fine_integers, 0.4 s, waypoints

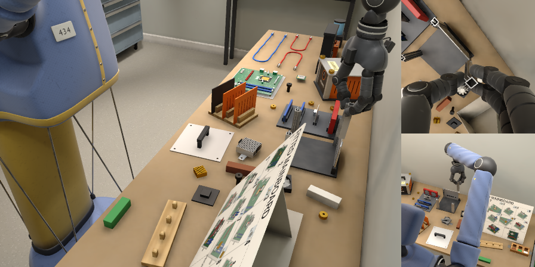R 912 63 229, 1 0 -100, 69 -72 0, 5, tips 0 -15 176, 15 11 177, -15 13 177. Base. Camera 837 -772 662, -30 76 -57, 93 37 1
91200,6317,22878,29132,11708,124,465,0,-1480,17579,1517,1131,17746,-1517,1338,17738,0,0,0

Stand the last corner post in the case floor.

91584,6076,16726,28986,11744,248,0,0,-504,17171,1517,433,17463,-1517,615,17436,-1,-2,1
